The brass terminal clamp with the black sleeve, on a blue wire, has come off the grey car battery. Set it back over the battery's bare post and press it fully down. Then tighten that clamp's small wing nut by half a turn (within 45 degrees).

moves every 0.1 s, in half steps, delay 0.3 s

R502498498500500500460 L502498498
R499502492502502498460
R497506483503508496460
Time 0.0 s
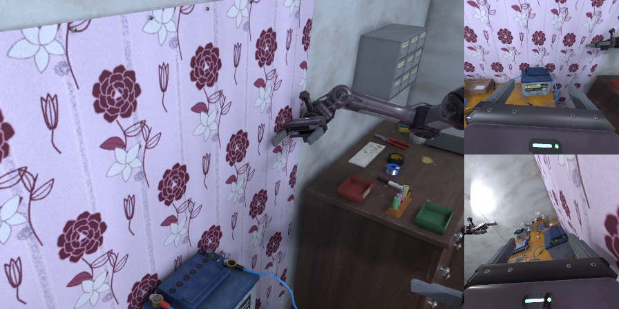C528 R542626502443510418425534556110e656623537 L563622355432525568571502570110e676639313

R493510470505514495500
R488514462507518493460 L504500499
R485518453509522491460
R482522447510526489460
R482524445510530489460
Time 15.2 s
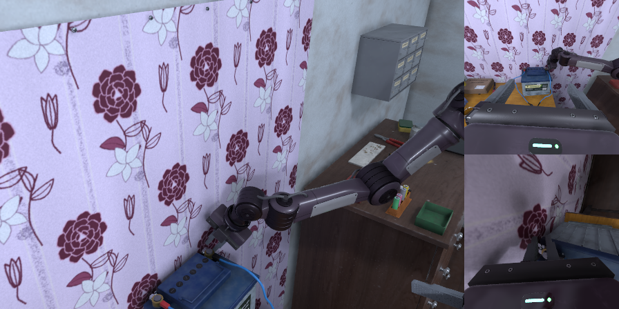C528 R486685459455585527573553456016e596638467 L563622354432525568571502570110e676639313

hold
R497502504
R497500506
hold
hold
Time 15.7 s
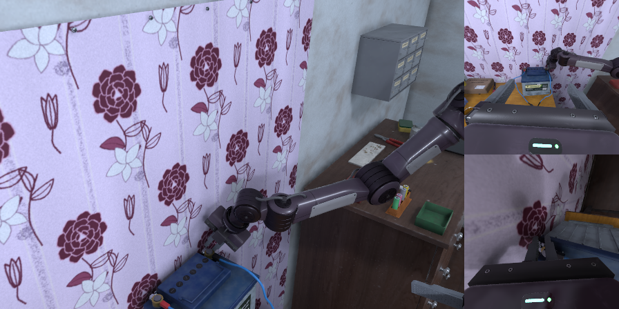C528 R485685458455585528573553457012e595637467 L563622354432525568571502570110e676639313

hold
R497500504500500500488
hold
R497500504500500502500
hold
hold
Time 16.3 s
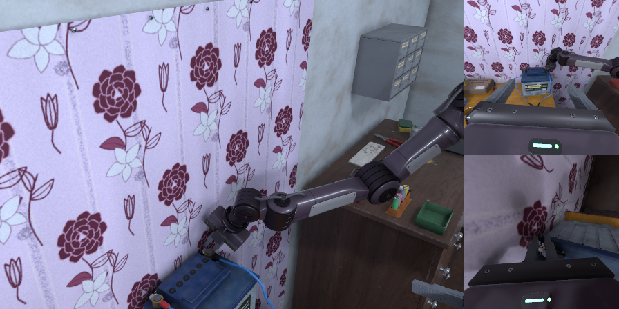C528 R485685458455585527574552457012e595636466 L563622354432525568571502570110e676639313

hold
R495496507498502500500
R493494509495502493500
R493494509493500491500
R493494509
R493494509500500502510
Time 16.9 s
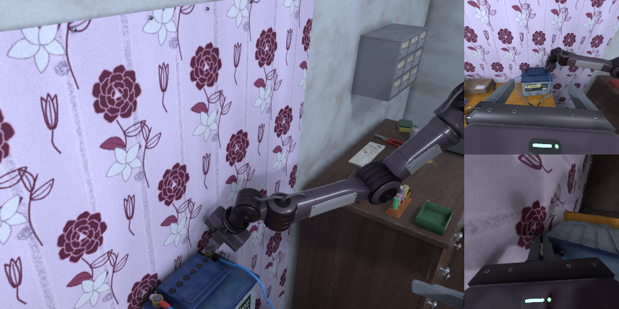C528 R486686457457586526575550456005e594635466 L563622354432525568571502570110e676639313

R493494509501500504507
hold
hold
hold
hold
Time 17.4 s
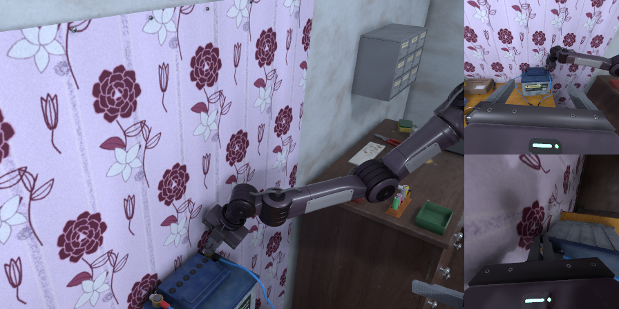C528 R486686457461589524577546455005e593634465 L563622354432525568571502570110e676639313

hold
R499494506
hold
hold
hold
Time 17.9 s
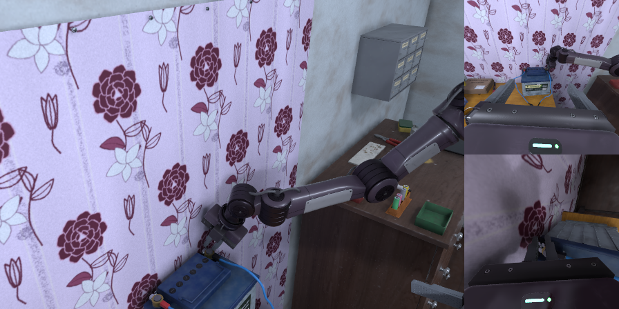C528 R485686458460589524577546455013e593634465 L563622354432525568571502570110e676639313

hold
R504494511501500504503
R508492513503500509500
R508492513504500511500
R507494507505500509500
R506498501503500505500
hold
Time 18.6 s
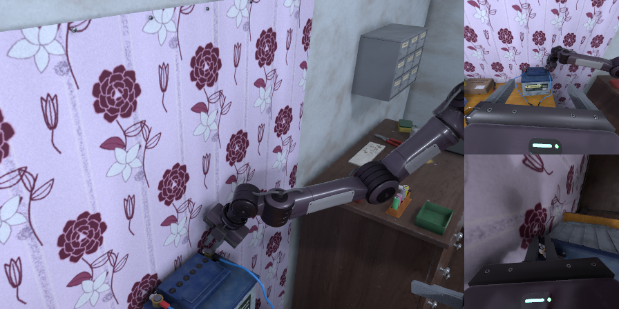C528 R486685459456586526574551457016e596637468 L563622354432526568571502570110e676639313

hold
hold
R504498503
hold
hold
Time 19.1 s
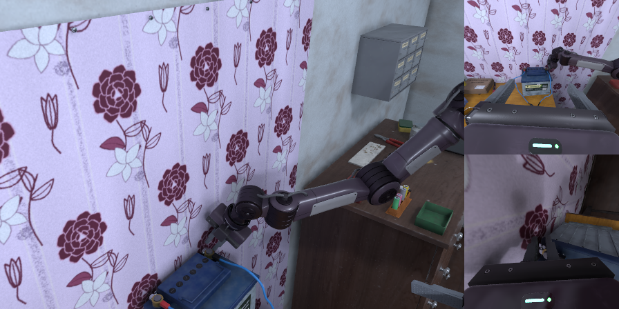C528 R486685459454585527573553457016e596638468 L563622354432525568571502570110e676639313

hold
R500502498500500502496
R499504494
R499504494
R497500495
hold
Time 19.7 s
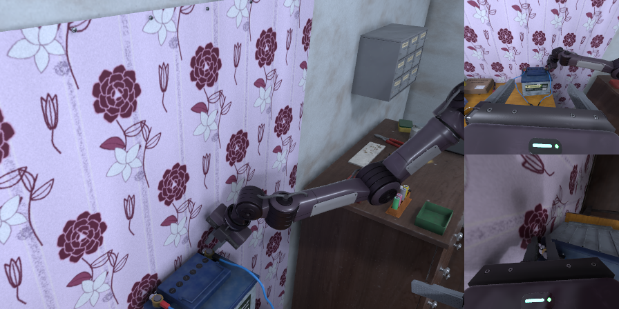C528 R486685458454585527573553457016e597638468 L563622354432525568571502570110e676639313

R498498502
R497500504
R495500505
hold
hold
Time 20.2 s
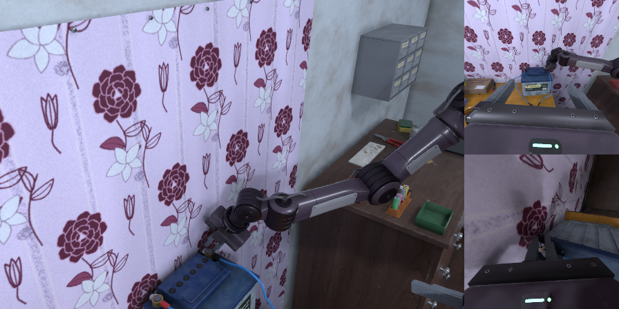C528 R485685458454585527573553457012e596637467 L563622354432525568571502570110e676639313

hold
R497500504500502502488
hold
hold
hold
hold
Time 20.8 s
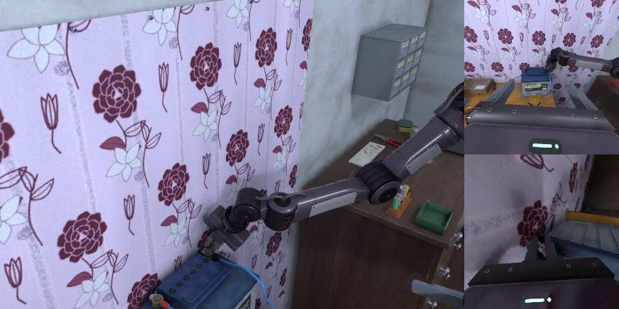C528 R485685458454585527573553457012e595637466 L563622354432525568571502570110e676639313

R495498505500500502500
R495498505498500498500
R499500506493500491500
R499498506494500489500
hold
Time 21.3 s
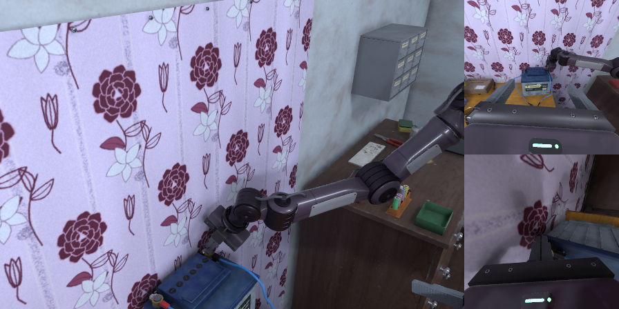C528 R485685458454585527573553457001e595636466 L563622354432525568571502570110e676639313

R497498506498500498511
hold
hold
hold
hold
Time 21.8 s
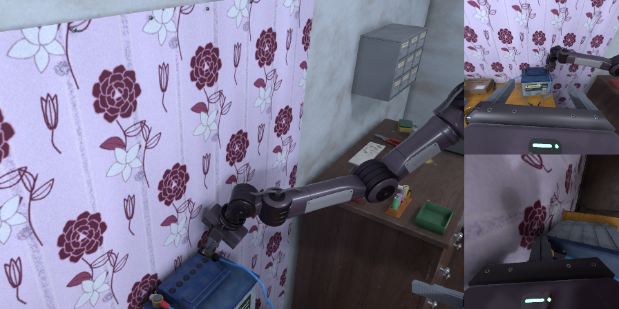C528 R485685458460588524576547455001e593634466 L563622354432525568571502570110e676639313

hold
hold
hold
hold
hold
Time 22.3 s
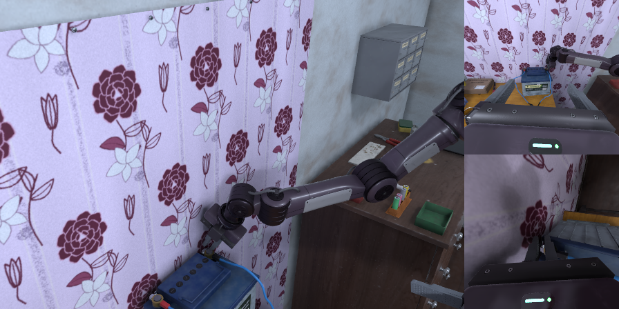C528 R484685458460588524576547455012e593634466 L563622354432526568571502570110e676639313

hold
R504498501
R506498501
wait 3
R511480498
R524458490502500502538
R539446482505500509500
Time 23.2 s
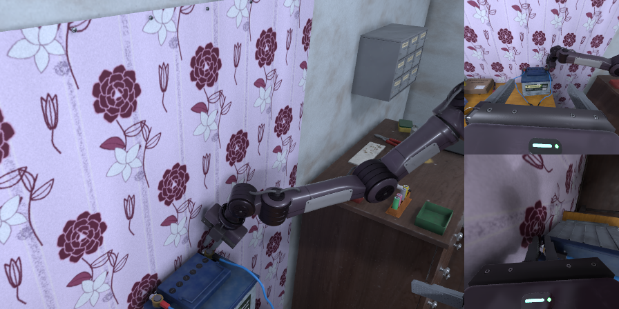C528 R484685458460588524576547455012e593635466 L563622354432525568571502570110e676639313

R551442474508500513500
R558444467512500516500e510510536
R558446467514500516500
R549456471510500514500
R535468481506500511500
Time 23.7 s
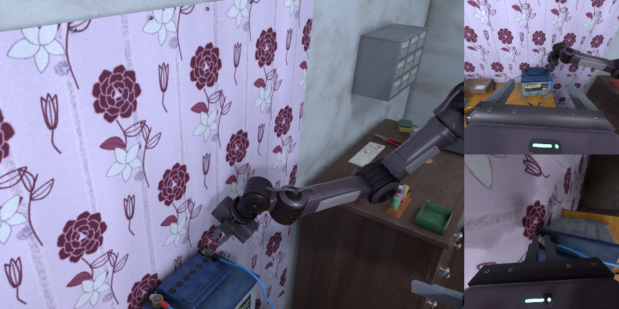C528 R492675453454585527573553457017e597639472 L563622354432525568571502570110e676639313

R520482491505502507500
hold
hold
hold
hold
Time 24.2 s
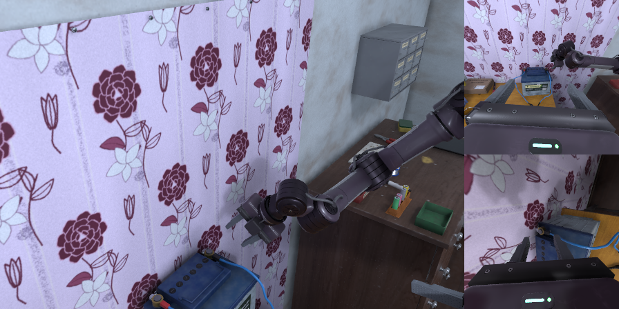C528 R503665446445576534566565462050e596637482 L563622354432525568571502570110e676639313

R504498503
hold
hold
hold
hold
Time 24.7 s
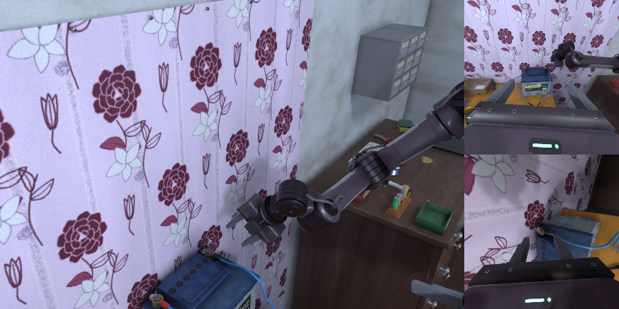C528 R503665446445576534566565462050e595636482 L563622354432526568571502570110e676639313

hold
hold
hold
hold
hold
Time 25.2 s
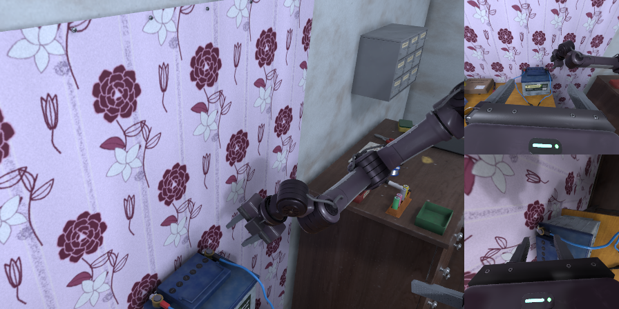C528 R503665446445576534566565462050e595636482 L563622354432526568571502570110e676639313

done
